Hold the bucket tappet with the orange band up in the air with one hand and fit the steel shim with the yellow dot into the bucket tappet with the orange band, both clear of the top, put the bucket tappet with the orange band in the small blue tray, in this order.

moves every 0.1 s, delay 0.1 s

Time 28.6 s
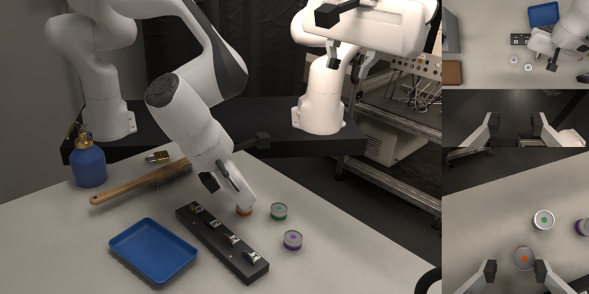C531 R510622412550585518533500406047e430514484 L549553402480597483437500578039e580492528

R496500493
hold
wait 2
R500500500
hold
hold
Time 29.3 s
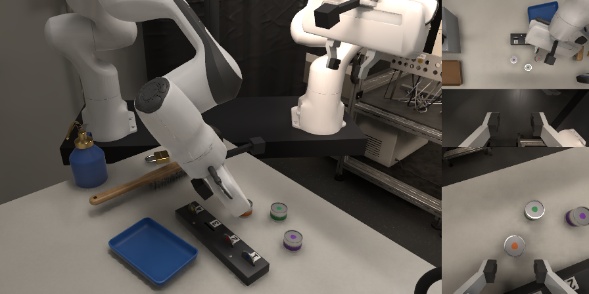C531 R507622408550585518533500406047e429515483 L549553402480597483437500578039e580492528

R503510501
R505519503
R506522504
R505517502
R504513501
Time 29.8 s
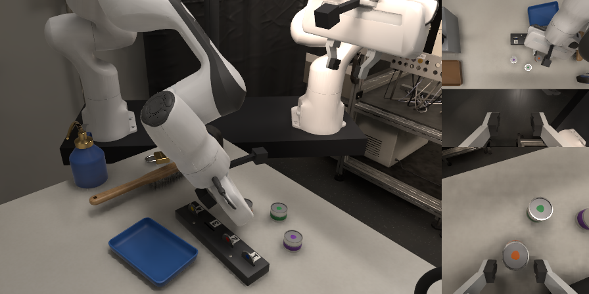C531 R509629409550585518533500406047e431518480 L549553402480597483437500578039e580492528

R502511501
hold
hold
R500500500
R500500500500501500460
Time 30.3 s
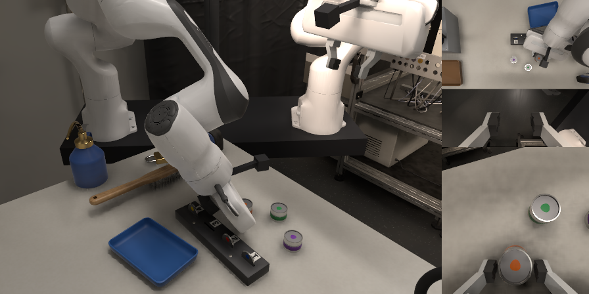C531 R510633410550585518533500406047e432520479 L549553402480597483437500578039e580492528

R500500500500501500460
R500500500500500500460
hold
hold
R500500500500500500490
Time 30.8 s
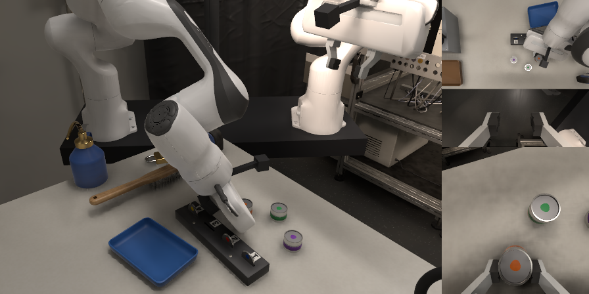C531 R510633410550585517533500405034e432520479 L549553402480597483437500578039e580492528

R500500500500500500490
R500500500500500500490
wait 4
R500489500
R499477500
R493465500
R485461501 L498501500
R472458499500501500500 L490508500
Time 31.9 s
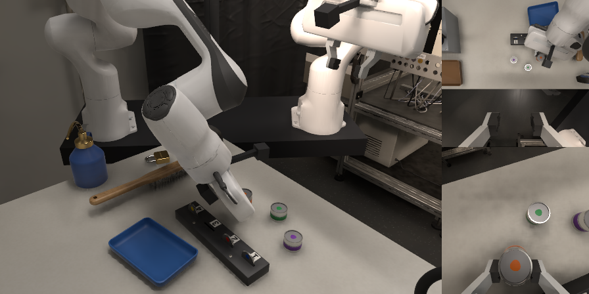C531 R508622410550585517532500405034e428513485 L549553402480597483437500578039e580492528

R462459500 L480516501
R457459500501501500500 L467526501
R458459501 L458533501
R458459501 L453538501
R457459500500501500500 L452539501
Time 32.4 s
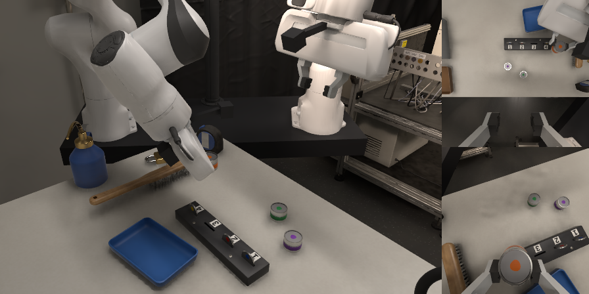C531 R490602410551585516531499405034e420502496 L536564402480597484437500578039e577494524

R457459500 L451538501
R457459500501501501500 L451538501
R459460500501501501500 L452539501
R462463500501501500500 L451539501
R471472501 L451539501
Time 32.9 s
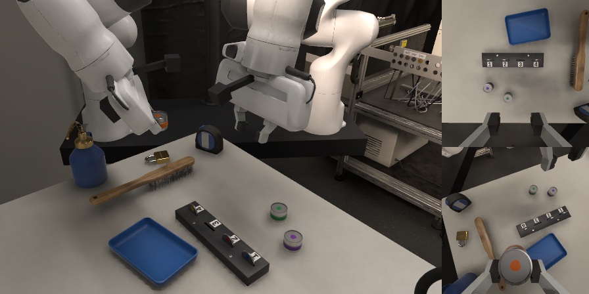C531 R467579410551585514528499404034e411494511 L509585402480597484437500577039e570500512

R481482500 L452539500
R492492500 L457543500
R496497499 L464545501
R499500499 L479543500
L493536499
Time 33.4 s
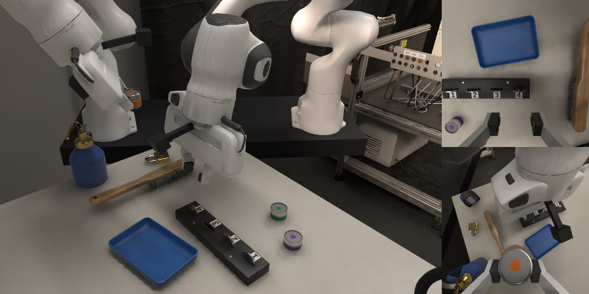C531 R458571410551585515528500404034e409492515 L485608403481597484437500578039e558513499

L501526499
L501517500
L501508500
L501502499
hold
